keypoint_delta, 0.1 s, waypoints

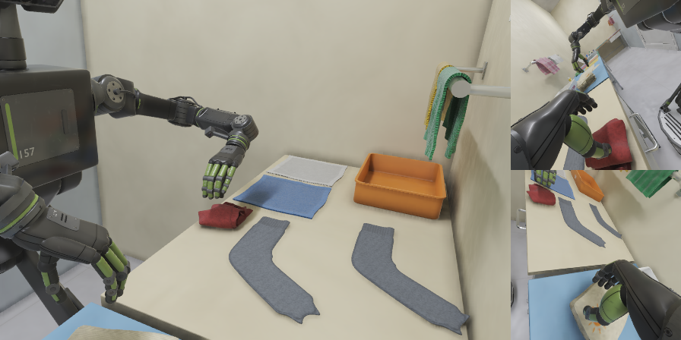R -222 349 431, 1 100 0, 93 -1 37, 48, tips 15 15 124, 21 78 126, 4 78 125, -13 79 121, -27 81 109. L -86 392 891, -12 93 -35, 32 37 87, 75, tips 15 -2 124, 21 -92 125, 4 -92 125, -13 -92 121, -27 -93 108. Base. Camera 1293, 2 34 94, 100 -5 0

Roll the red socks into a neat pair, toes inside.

R500500500496501498504501501t500500500i500501500m500500500r500500500l500500500 L496489487510499532506518517t500500500i500500500m500500500r500500500l500499499 B500501500
